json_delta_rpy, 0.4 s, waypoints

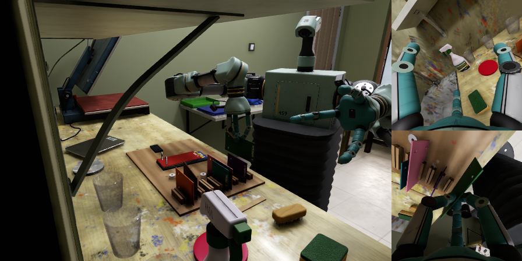R 362 -103 131, 5 15 -99, -96 30 0, 0, tips 0 -9 146, 6 4 146, -5 4 146. L 541 200 287, 91 -40 -8, -41 -90 -15, 142, tips 0 82 147, 71 -41 147, -71 -41 147. Base. Camera 1116 298 445, -74 -59 -32, -62 78 -1

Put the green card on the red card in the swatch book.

{"right": {"position": {"x": 8.0, "y": -113.8, "z": 27.6}, "rotation": {"roll": 9.2, "pitch": -11.0, "yaw": 29.4}, "grip": 0.01, "thumb": {"thumb_x": 0.0, "thumb_y": 12.8, "thumb_z": -7.0}, "index": {"index_x": -15.9, "index_y": -9.8, "index_z": -10.9}, "middle": {"middle_x": 14.6, "middle_y": -9.4, "middle_z": -10.8}}, "left": {"position": {"x": -0.5, "y": -2.0, "z": 0.5}, "rotation": {"roll": 0.1, "pitch": -0.1, "yaw": 0.0}}, "base": {"forward": 0.1, "left": 0.1, "turn_left": 0.0}}
